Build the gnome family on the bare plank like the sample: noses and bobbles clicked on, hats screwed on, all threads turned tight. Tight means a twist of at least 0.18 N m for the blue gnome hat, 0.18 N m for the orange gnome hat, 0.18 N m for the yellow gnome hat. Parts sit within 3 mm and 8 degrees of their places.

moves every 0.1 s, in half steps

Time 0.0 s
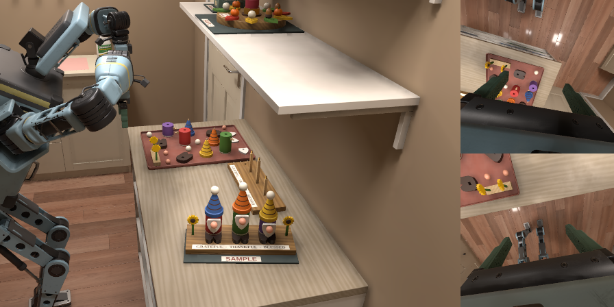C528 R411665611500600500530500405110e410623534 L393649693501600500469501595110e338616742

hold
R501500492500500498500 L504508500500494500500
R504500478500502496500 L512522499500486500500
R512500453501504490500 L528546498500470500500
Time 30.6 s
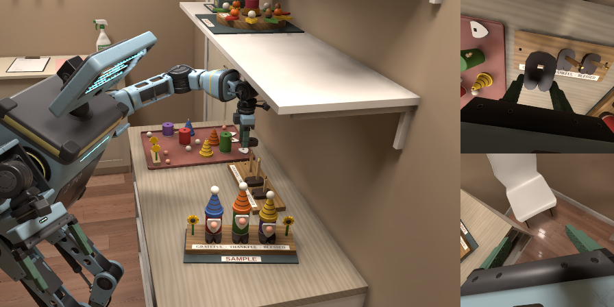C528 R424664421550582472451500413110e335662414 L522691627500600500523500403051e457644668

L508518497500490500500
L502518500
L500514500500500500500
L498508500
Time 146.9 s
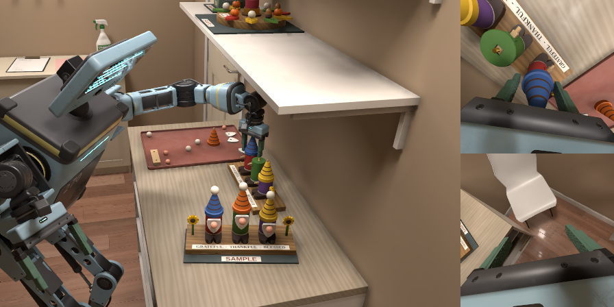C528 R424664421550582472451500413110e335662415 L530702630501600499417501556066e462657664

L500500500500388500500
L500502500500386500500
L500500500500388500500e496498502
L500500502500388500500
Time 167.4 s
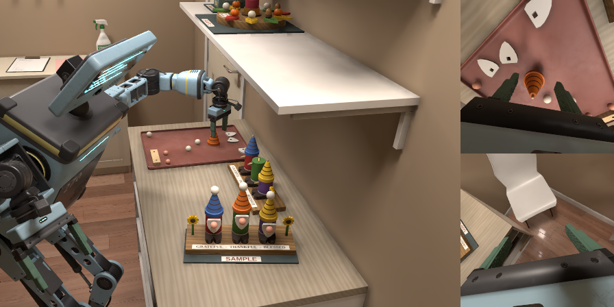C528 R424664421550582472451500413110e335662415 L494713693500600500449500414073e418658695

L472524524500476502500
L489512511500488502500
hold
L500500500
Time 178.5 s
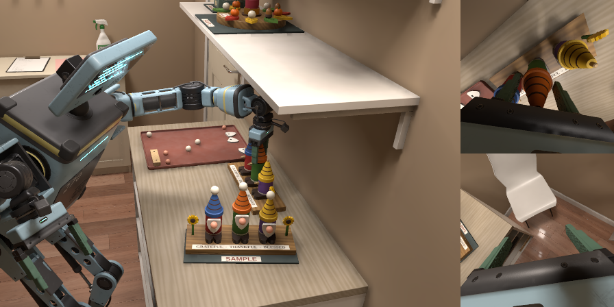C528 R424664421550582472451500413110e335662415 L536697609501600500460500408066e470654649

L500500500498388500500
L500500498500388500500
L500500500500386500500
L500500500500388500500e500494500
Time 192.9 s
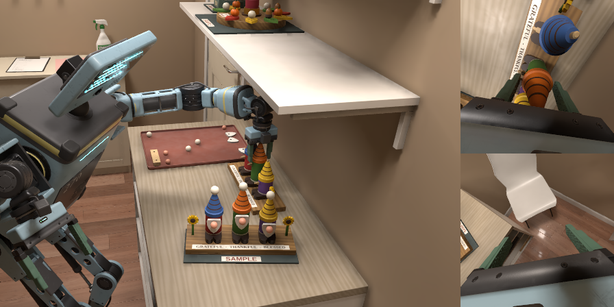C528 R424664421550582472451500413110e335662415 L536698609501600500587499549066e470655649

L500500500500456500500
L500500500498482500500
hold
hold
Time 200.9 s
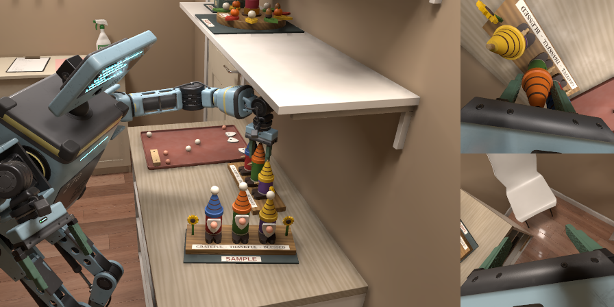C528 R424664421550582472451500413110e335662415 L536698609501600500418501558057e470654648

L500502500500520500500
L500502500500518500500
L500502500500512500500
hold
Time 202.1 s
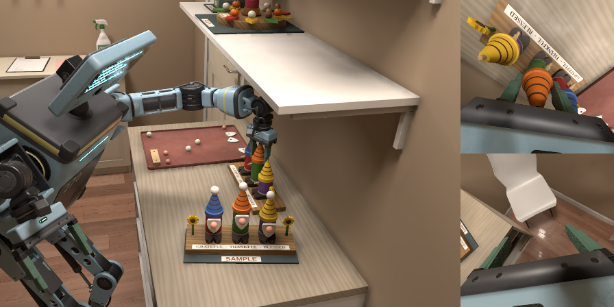C528 R424664421550582472451500413110e335662415 L536698609501600500431501572057e470654648

L500500500500500500500
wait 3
L500500500500500500510
hold
hold
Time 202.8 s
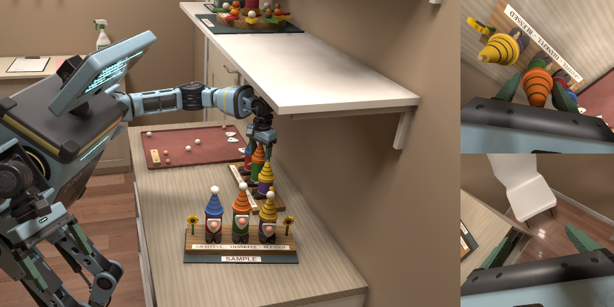C528 R424664421550582472451500413110e335662415 L536698609501600500431501572067e470654648

hold
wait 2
L500488500
L500472500
L500446506500496498500
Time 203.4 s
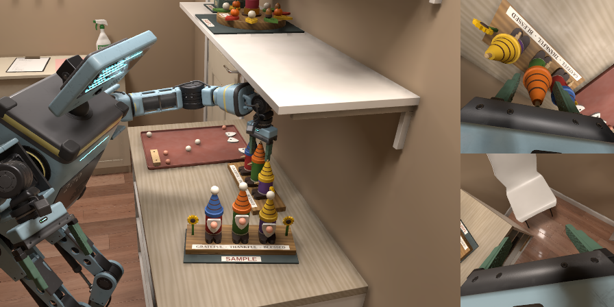C528 R424664421550582472451500413110e335662415 L536694609501600500430501572067e470653648

L501424518502488498500
L508416544505468494500
L514426569507450489500
L516456595509430485500
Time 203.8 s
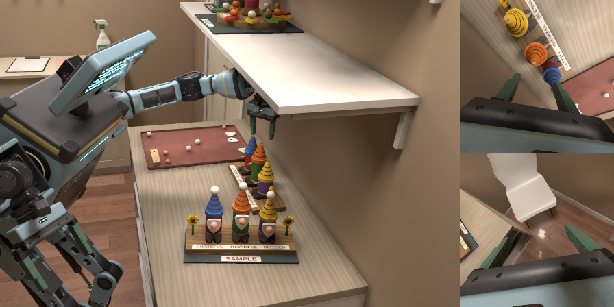C528 R424664421550582472451500413110e335662415 L538677621507600504413504549067e469645650

L517490613509416481500
L520520625508410475500
L516536627506410471492
L502546622502408470500
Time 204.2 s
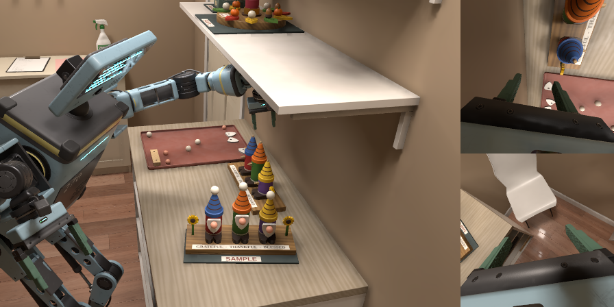C528 R424664421550582472451500413110e335662415 L541682648518597517404521482059e463647661

L486550620499408466500
L469550613497412462500
L455548608493412460500
L446548605490412457500
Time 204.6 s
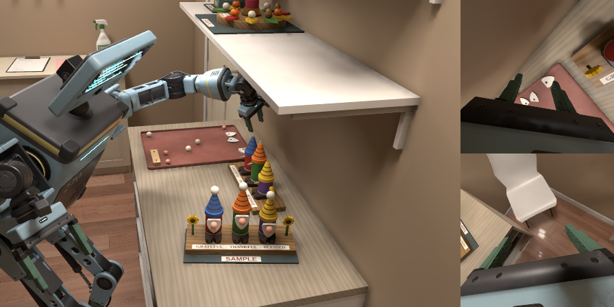C528 R424664421550582472451500413110e335662415 L534692673529591530446541427059e449655678

L444550605488414455500
L446550605484418453500
L446548605482418449500
L444548607482420445500
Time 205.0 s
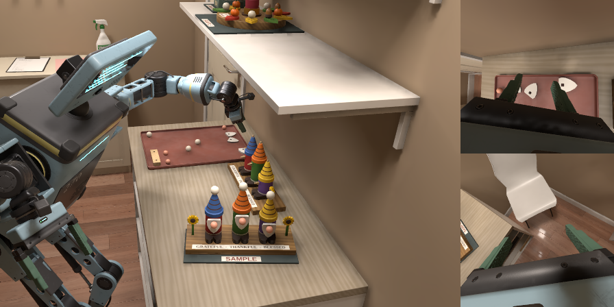C528 R424664421550582472451500413110e335662415 L522703697539582541516538409059e428659691

L444548605480424445500
L448544599478430446500
Re500500502 L453540586478438450500e437500515
L467528563483456463500
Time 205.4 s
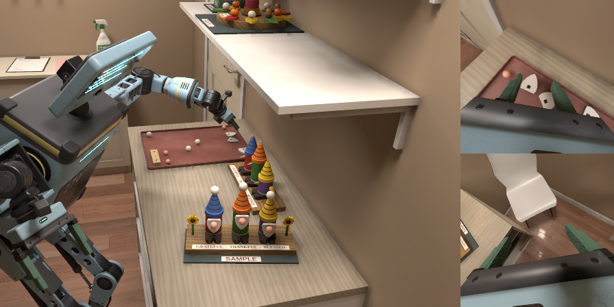C528 R424664421550582472451500413110e335662415 L511713717547573550567508426059e412658697

L479516538490474477500
L491508519495488488500
L498504504
hold
hold
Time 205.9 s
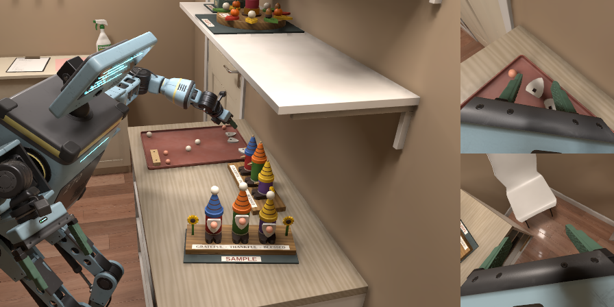C528 R424664421550582472451500413110e335662415 L509714721548571552573500432059e408658697

hold
L502502498
L502506496
L502518496
L500530498
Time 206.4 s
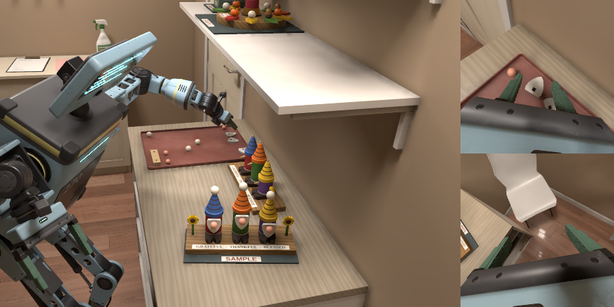C528 R424664421550582472451500413110e335662415 L510716720548571552573500432059e409658697

L500538500
L498540500
L500532500
L500520500
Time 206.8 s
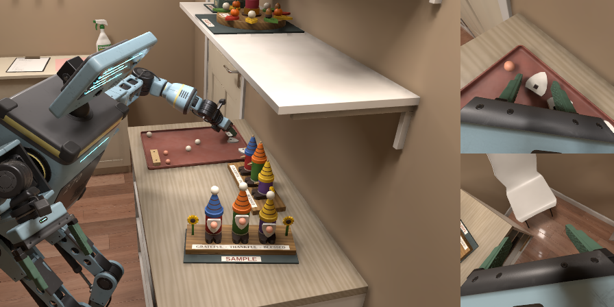C528 R424664421550582472451500413110e335662415 L510724720548571552573500432059e411659697

hold
L500502500
L500500500500500500475
hold
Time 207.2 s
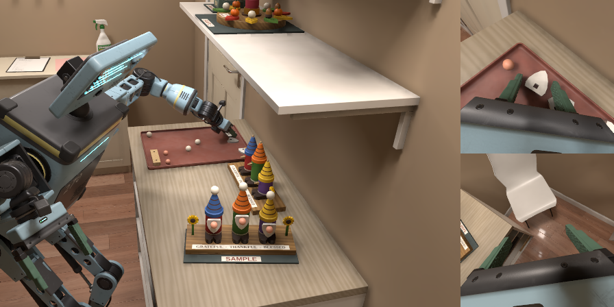C528 R424664421550582472451500413110e335662415 L510725720548571551573500432058e412659697

hold
hold
hold
hold
L500490496502504502500
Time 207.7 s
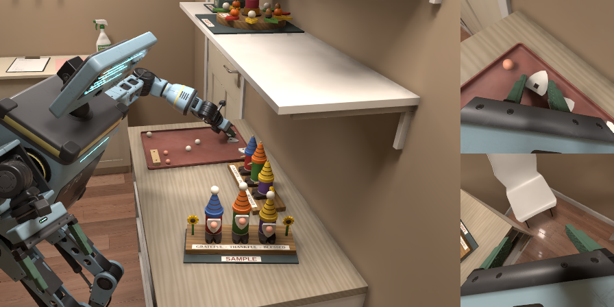C528 R424664421550582472451500413110e335662415 L510725720548571551573500432043e412659697

L499478486504510504500
L499466458509524511500
L498460430518538519500
L496466402526556528500
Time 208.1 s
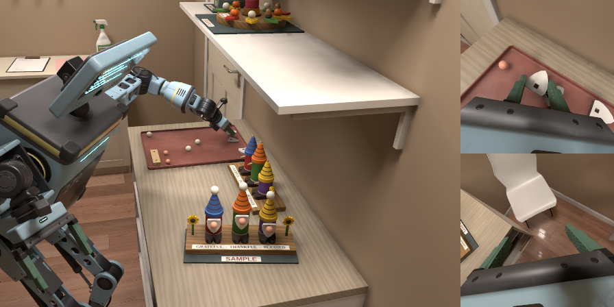C528 R424664421550582472451500413110e335662415 L509718711551571549559512420043e409657697

L494474378533570533500e496500502
L493482368537576533500e504504502
L493486366539578531500
L493488364540578529500
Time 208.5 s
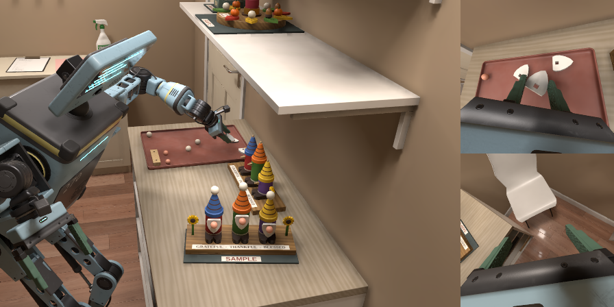C528 R424664421550582472451500413110e334661415 L508713683558572538503545411043e410657697

L493490364542578527500
L495488364544580523500
L493488366546578520500
L493486364548578518500
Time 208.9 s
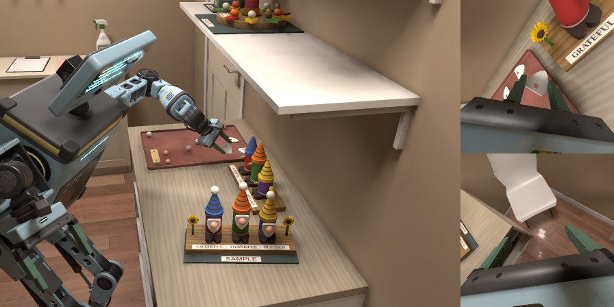C528 R424664421550582472451500413110e334661415 L506711653564572527448566446043e420659695

L497486366547578514500
L507488369549578512500e583512463
L520488370551576510500e596508448
L538486375551574506500e597506438
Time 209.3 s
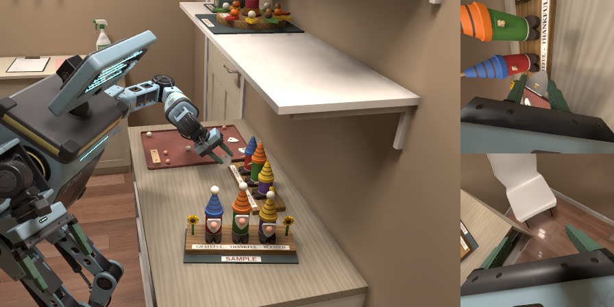C528 R424664421550582472451500413110e334661415 L507708624570570514428569511043e438662686

L550490378550574504500e593502430
L558490379550574502500
L557494385550570498500
L550508396544562496500
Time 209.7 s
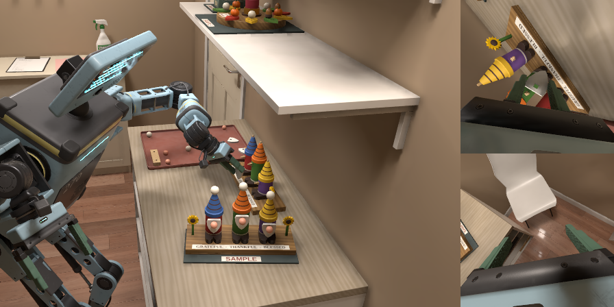C528 R424664421550582472451500413110e334661415 L519706597573568502450551570043e458662669

L541522414536550495500
L528526446526534496500
L514526473514518499500
L505516490506508500500
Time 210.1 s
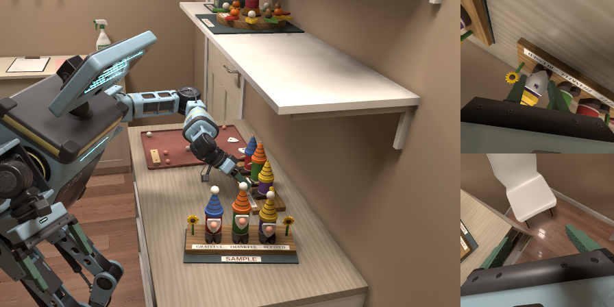C528 R424664421550582472451500413110e334661415 L526711583575567496473536589043e465663659

hold
hold
hold
L502500502500498498500
L506498502500498496500
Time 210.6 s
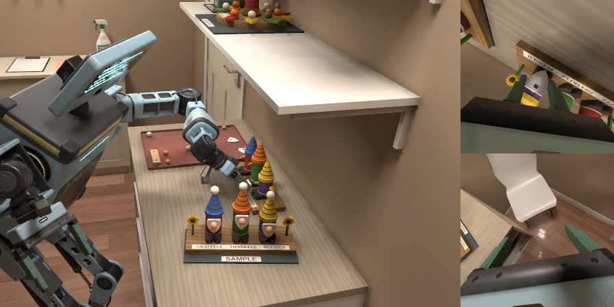C528 R424664421550582472451500413110e334661415 L526711583575566496474535590043e465664659

L506498502500500496500
L506498504
L508500503
L512500503
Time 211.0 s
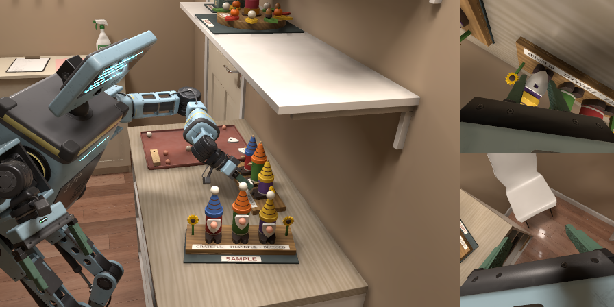C528 R424664421550582472451500413110e334661415 L528711584576565496475535590043e465664659

L510500501
L506500502
hold
hold
hold
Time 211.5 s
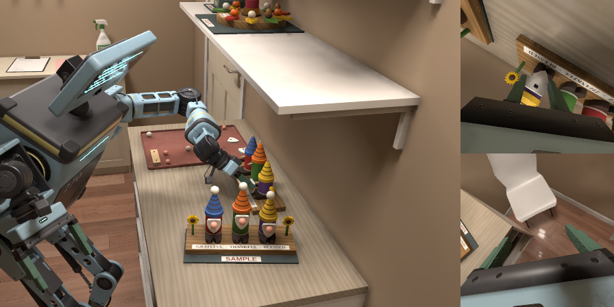C528 R424664421550582472451500413110e334661415 L529711584576565496475535590043e465664659

L500498502500498500500
L500498502498498500500
L504498502498498500500
L508500503
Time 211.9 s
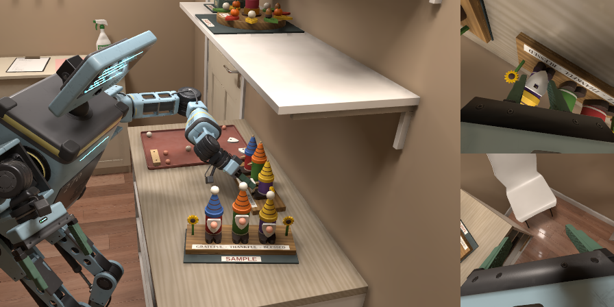C528 R424664421550582472451500413110e334661415 L530711585576565497473536589043e465664659

L512500503
L514500503
L514500505
L514500505
